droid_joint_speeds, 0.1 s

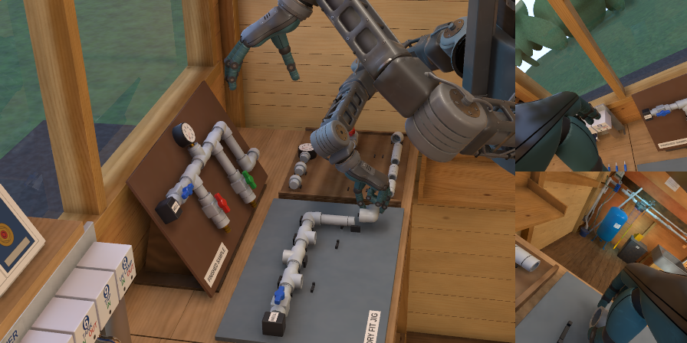R joints 47 52 -75 118 95 -91 -99, 282 -163 57, 0 0 -100, -95 32 0, 17, tips 15 25 124, 16 69 125, 7 45 63, -10 43 56. L joints 111 34 -70 88 -104 101 -130, 566 143 554, 0 0 -100, -100 0 0, 96, tips 15 12 123, 21 -106 124, 4 -106 125, -13 -107 122. Torso joints 629. Base. Camera 686 1536 1107, -6 -88 -47, -99 10 -5

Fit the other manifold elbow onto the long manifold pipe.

[0.05, 0.01, -0.07, -0.04, 0.01, 0.04, -0.04, 0.98, 0.000, 0.000, 0.000, 0.000, 0.000, 0.000, 0.000, 0.000, 0.000, 0.000, 0.000, 0.000, 0.00, 0.00, 0.00, 0.00, 0.00, 0.00, 0.00, 0.00, 0.000, 0.000, 0.000, 0.000, 0.000, 0.000, 0.000, 0.000, 0.000, 0.000, 0.000, 0.000, -0.001, 0.000, 0.000, 0.00]
